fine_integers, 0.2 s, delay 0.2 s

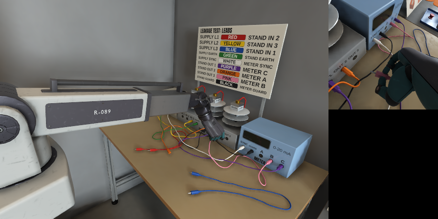R 773 -153 82, 35 25 -90, -2 -96 -28, 0, tips 18 36 105, 19 57 103, 7 32 70, -8 28 64, -17 31 56. Base. Camera 17 -490 557, 69 61 -38, 66 -75 1
77267,-15260,8232,-28203,1027,-5047,0,1789,3618,10468,1946,5728,10270,660,3189,6986,-768,2831,6419,-1693,3075,5625,0,0,0

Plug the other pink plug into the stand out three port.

81603,-17083,4074,-28080,3588,-5334,0,2089,5618,8968,2246,4227,9270,655,3193,6981,-796,2839,6378,-1591,3077,5702,0,4,0
